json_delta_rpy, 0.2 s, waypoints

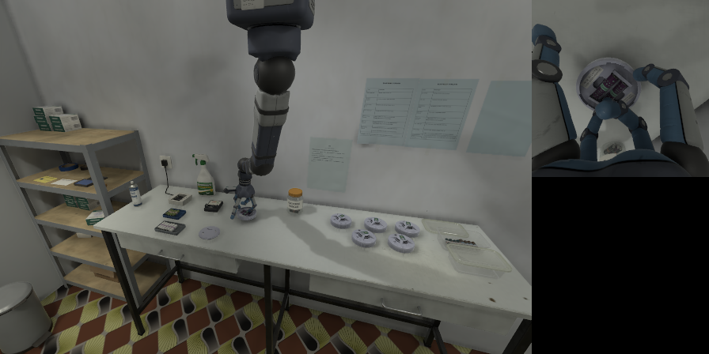R 336 251 47, 3 7 -100, 96 -27 1, 67, tips 0 -103 138, 36 0 147, 0 -21 94, -29 1 142. Base. Camera -659 -171 693, 88 27 -40, 28 -96 -2

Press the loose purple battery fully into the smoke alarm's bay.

{"arm": {"position": {"x": -2.3, "y": -0.7, "z": -5.0}, "rotation": {"roll": -0.9, "pitch": 0.7, "yaw": 0.0}, "index": {"index_x": -9.0, "index_y": 0.0, "index_z": -3.0}, "middle": {"middle_x": 0.0, "middle_y": 0.2, "middle_z": -0.5}, "ring": {"ring_x": -3.8, "ring_y": 0.0, "ring_z": 3.5}}, "base": {"forward": 0.0, "left": -0.2, "turn_left": 0.0}}
